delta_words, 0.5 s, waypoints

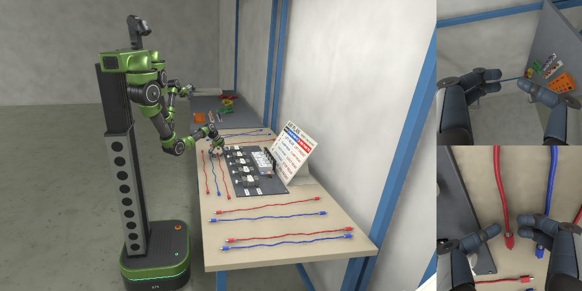R -5 804 1618, -3 100 6, -99 -3 -11, 23, tips 0 -21 129, 12 20 130, -12 20 130. L -207 431 2117, 71 10 70, -24 96 12, 23, tips 0 21 130, 12 -19 130, -12 -19 130. Base. Camera 804, 0 40 91, 100 0 0

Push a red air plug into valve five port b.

R left 1 down 4 tipaway 0 close 9t500504501i500495500m500495500 L right 0 tipaway 0 close 1t500500500i500500500m500500500 B500500500
